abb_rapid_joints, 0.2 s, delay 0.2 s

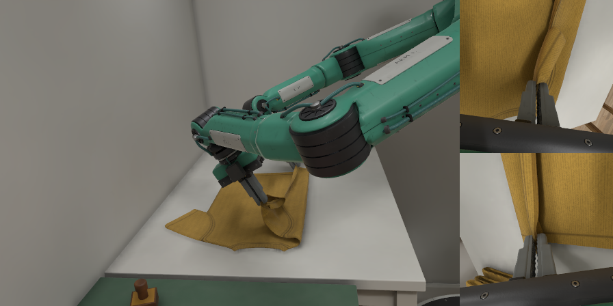R joints 70 13 -90 65 -86 99 -47, 573 -54 818, -48 -9 -87, 86 17 -49, 4. L joints 62 41 -72 80 91 -103 -41, 568 272 853, -45 -10 -89, -87 -16 46, 4. Torso joints 658. Base. Camera 242 1090 1259, 41 -86 -31, -91 -39 -12
T_ROB_R: MoveAbsJ [70.0,12.6,-89.7,65.2,-86.3,99.4,-47.2], vmax, fine, tool0;
T_ROB_R: g_MoveTo 4.4;
T_ROB_L: MoveAbsJ [62.3,40.9,-72.2,80.2,90.8,-103.2,-40.7], vmax, fine, tool0;
T_ROB_L: g_MoveTo 3.5;
Set_torso [658.4];
Set_base [0.0,0.0,0.0];

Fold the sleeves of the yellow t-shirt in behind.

T_ROB_R: MoveAbsJ [69.5,9.8,-89.9,58.6,-84.6,102.2,-50.4], vmax, fine, tool0;
T_ROB_R: g_MoveTo 2.6;
T_ROB_L: MoveAbsJ [62.4,36.5,-73.0,69.9,91.6,-105.6,-45.9], vmax, fine, tool0;
T_ROB_L: g_MoveTo 1.4;
Set_base [0.1,0.2,0.0];
